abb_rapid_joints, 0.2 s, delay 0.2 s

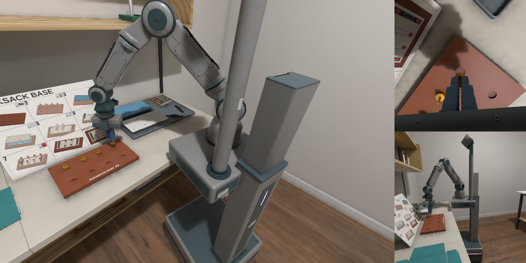R joints -52 39 1 105 -1 36 89, 363 403 71, 0 0 -100, -58 -82 0, 3. Torso joints 553. Base. Camera -375 513 593, 64 -53 -56, -59 -80 8
MoveAbsJ [-52.1,38.8,1.0,105.3,-0.6,35.8,88.7], vmax, fine, tool0;
g_MoveTo 3.3;
Set_torso [552.6];
Set_base [0.0,0.0,0.0];

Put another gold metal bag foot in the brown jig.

MoveAbsJ [-52.0,41.3,1.0,105.3,-0.7,33.3,88.2], vmax, fine, tool0;
g_MoveTo 0.3;
